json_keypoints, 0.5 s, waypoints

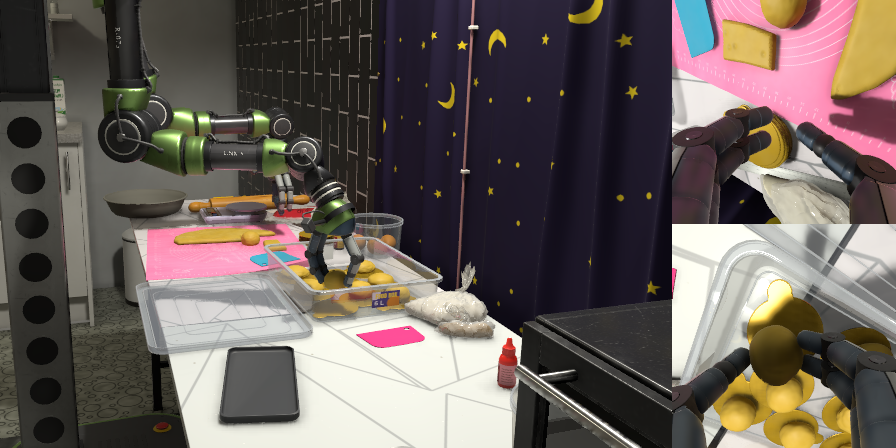R 426 -418 823, 0 0 -100, -55 84 0, 38, tips 0 -36 145, 12 19 146, -12 20 146. L 510 186 835, 1 -46 -89, -3 89 -46, 20, tips 0 19 145, 12 -18 146, -12 -18 146. Base. Camera -53 -1649 1232, 36 91 -22, 93 -36 1
{"right": {"points": [426.6, -417.6, 942.6, 442.2, -442.2, 822.6, 410.2, -393.5, 822.6], "thumb": [0.0, -36.0, 145.3], "index": [11.5, 19.1, 146.0], "middle": [-11.5, 19.7, 146.5]}, "left": {"points": [508.3, 240.3, 941.6, 509.2, 203.2, 825.7, 510.3, 167.9, 843.8], "thumb": [0.0, 19.1, 145.3], "index": [11.5, -17.7, 146.5], "middle": [-11.5, -17.7, 146.5]}, "base": [0.0, 0.0, 0.000]}

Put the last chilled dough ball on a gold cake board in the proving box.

{"right": {"points": [428.8, -414.6, 900.1, 440.8, -432.9, 780.1, 416.6, -396.7, 780.1], "thumb": [0.0, -31.3, 144.7], "index": [11.5, 16.8, 144.9], "middle": [-11.5, 15.5, 145.4]}, "left": {"points": [508.1, 240.1, 941.7, 509.0, 203.3, 825.7, 510.1, 167.3, 844.1], "thumb": [0.0, 19.2, 145.2], "index": [11.5, -17.5, 146.4], "middle": [-11.5, -17.5, 146.4]}, "base": [-0.1, 0.0, 0.000]}
